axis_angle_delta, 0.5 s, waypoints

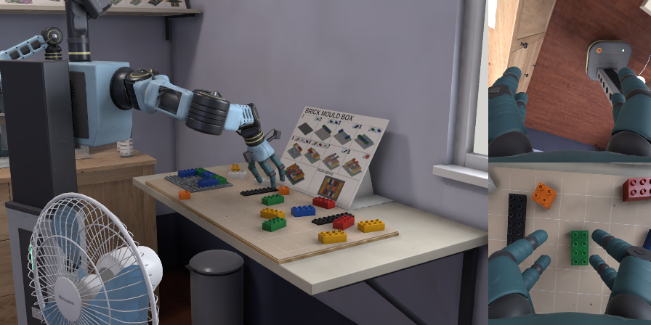R 379 -448 87, 40 -15 -91, -36 -93 -1, 52, tips 19 -34 131, 19 34 131, -19 34 131, -19 -34 131. L 285 419 300, 0 0 -100, 0 -100 0, 112, tips 19 66 131, 19 -66 131, -19 -66 131, -19 66 131. Base. Camera -1062 -1314 510, 81 54 -22, 55 -83 -1

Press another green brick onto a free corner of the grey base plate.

right position: -0.5 -1.7 -0.6; rotation: -0.59 -0.81 -0.01 1.8; gripper: 5.2; index: 0.0 0.0 0.0; middle: 0.0 0.0 0.0; ring: 0.0 0.0 0.0
left position: 0.1 0.0 -0.1
base: 0.0 0.0 0.0
